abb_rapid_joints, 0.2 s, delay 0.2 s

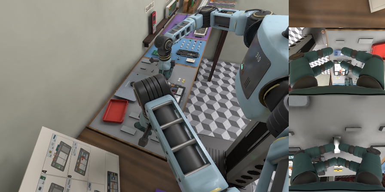R joints 80 48 -93 106 -95 88 -26, 428 -189 3, -12 -4 -99, -11 -99 5, 6, tips 19 -11 109, 19 11 110, -19 6 107, -19 -6 107. L joints 86 74 -77 125 -80 93 45, 380 246 131, -2 -14 -99, 99 -12 0, 16, tips 19 16 109, 19 -16 109, -19 -16 109, -19 15 109. Torso joints 618. Base. Camera 318 499 586, 24 -64 -73, -95 -30 -5
T_ROB_R: MoveAbsJ [80.2,48.2,-92.7,106.1,-94.8,87.7,-25.5], vmax, fine, tool0;
T_ROB_R: g_MoveTo 5.7;
T_ROB_R: Set_thumb [18.6,-11.1,108.9];
T_ROB_R: Set_index [18.6,10.8,109.6];
T_ROB_R: Set_middle [-18.6,5.6,107.2];
T_ROB_R: Set_ring [-18.6,-6.0,107.1];
T_ROB_L: MoveAbsJ [86.2,74.3,-76.9,125.3,-79.7,92.8,44.7], vmax, fine, tool0;
T_ROB_L: g_MoveTo 15.5;
T_ROB_L: Set_thumb [18.6,16.1,109.4];
T_ROB_L: Set_index [18.6,-15.6,109.2];
T_ROB_L: Set_middle [-18.6,-15.6,109.2];
T_ROB_L: Set_ring [-18.6,15.5,109.1];
Set_torso [618.0];
Set_base [0.0,0.0,0.0];

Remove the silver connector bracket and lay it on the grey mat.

T_ROB_R: MoveAbsJ [79.8,48.2,-93.0,105.9,-95.4,87.2,-25.6], vmax, fine, tool0;
T_ROB_R: g_MoveTo 8.4;
T_ROB_R: Set_thumb [18.6,-13.6,109.0];
T_ROB_R: Set_index [18.6,13.3,109.6];
T_ROB_R: Set_middle [-18.6,7.8,107.3];
T_ROB_R: Set_ring [-18.6,-8.1,107.1];
T_ROB_L: g_MoveTo 15.9;
T_ROB_L: Set_thumb [18.6,16.2,109.5];
T_ROB_L: Set_index [18.6,-15.9,109.3];
T_ROB_L: Set_middle [-18.6,-15.9,109.3];
T_ROB_L: Set_ring [-18.6,15.7,109.3];
Set_base [-0.2,-0.2,0.0];
